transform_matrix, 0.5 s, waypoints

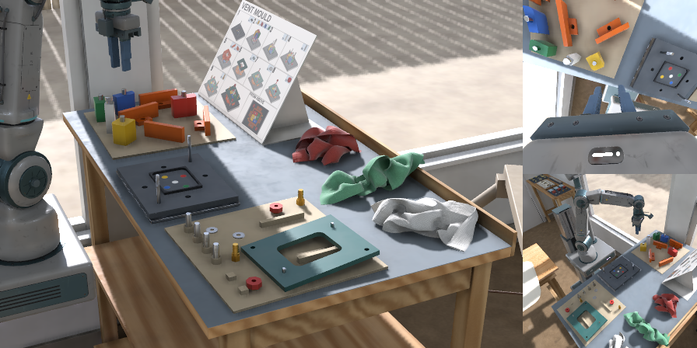R 371 296 1076, 0 -1 -100, 37 -93 1, 30. Base. Camera -125 -1539 1674, 38 82 -43, 91 -43 0
matrix: 0.928 0.372 -0.003 0.371 0.372 -0.928 -0.010 0.296 -0.006 0.008 -1.000 1.076; gripper: 0.030
base: 0.000 0.000 0.000

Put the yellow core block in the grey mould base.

matrix: 0.793 0.609 -0.003 0.377 0.609 -0.793 -0.002 0.347 -0.004 0.000 -1.000 0.993
